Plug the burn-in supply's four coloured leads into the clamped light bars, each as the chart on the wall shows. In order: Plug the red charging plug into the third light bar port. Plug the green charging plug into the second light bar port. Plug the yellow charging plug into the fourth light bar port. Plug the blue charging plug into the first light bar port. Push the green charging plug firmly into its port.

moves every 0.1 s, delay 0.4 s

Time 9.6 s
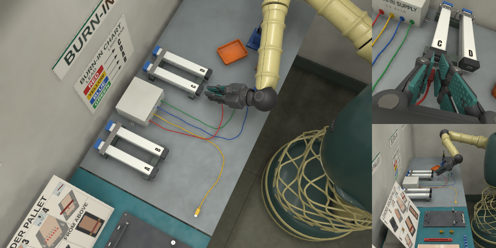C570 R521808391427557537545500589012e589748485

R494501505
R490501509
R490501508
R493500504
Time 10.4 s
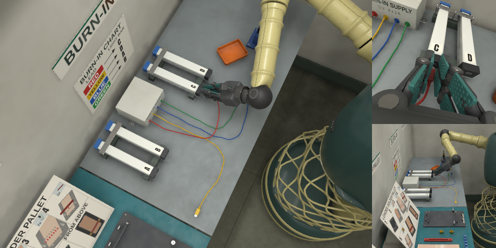C570 R517808394427557538546500589012e590748486

R495500503
R492500504
R491500505
R491500505
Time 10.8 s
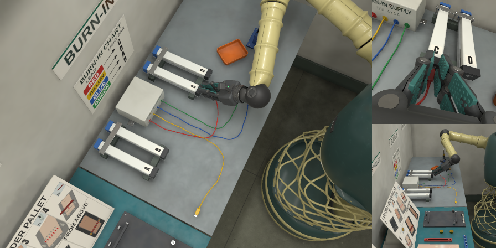C570 R516808395427558537546500589012e591748486

R493500504
R494500503
R497500501
R501500500
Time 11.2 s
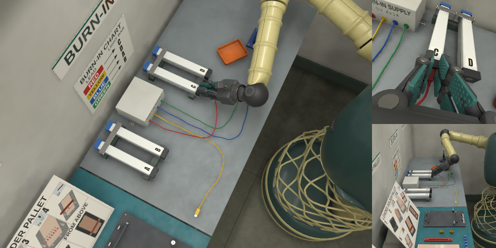C570 R514808395428559537546500589012e591748487

R501500499
hold
hold
R501500500500500500520
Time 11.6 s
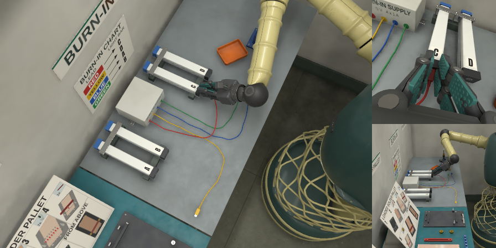C570 R514808395428558537546500589012e591748486

hold
hold
hold
R501498499500500500508
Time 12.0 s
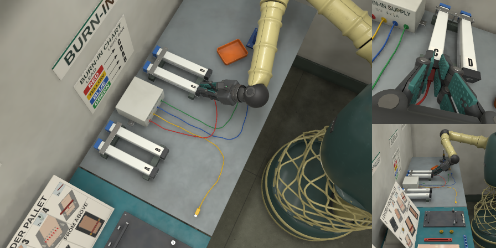C570 R515808395427557537546500589012e591748486

R503497498
R505495497500502500500
R507492496500506500500
R510490496500511499500
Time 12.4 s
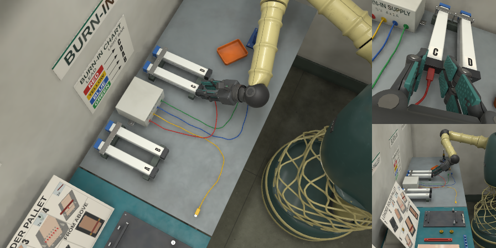C570 R515808395427557537546500589035e591748486

R513490496500516499500e482482478
R514490496500518500500e481472473
R515490496501518500500e482471471
R516491497500519499500e485472472
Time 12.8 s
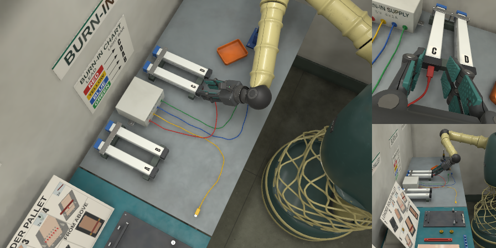C570 R518805394430557542551500586040e590747485

R517491498500519499500e487473472
R518492499501519499500e489478476
R518494500500519499500e492477477
R518496501500519500500e495471477
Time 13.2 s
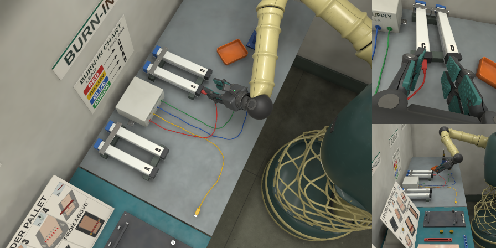C570 R524801393443558558572500570040e582737474

R518496501500519500500e497468476
R519498502500519499500e499472479
R519500503500518499500e500478483
R518502504500518499500e500482485
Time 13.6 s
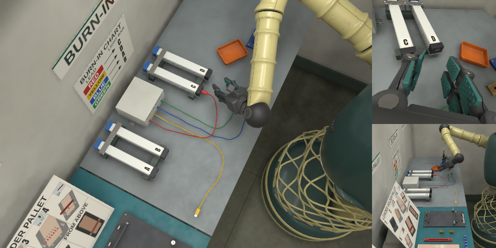C570 R531799393459558570586500550040e578727464

R518504504499519500500e501481486
R517507504499519500500e501482486
R515509505500519499500e500485486
R513511503500517499500e502473474
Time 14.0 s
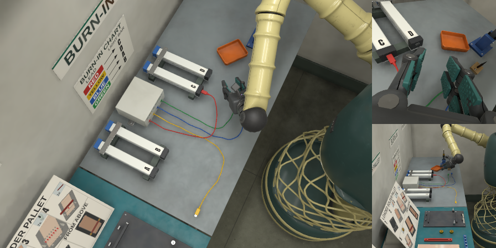C570 R540798394482558580598500522040e577715455

R509510502499513500500e509451455
R507508501499511500500e512446445
R507508502499512500500e511456444
R506512504499515500500e509467445
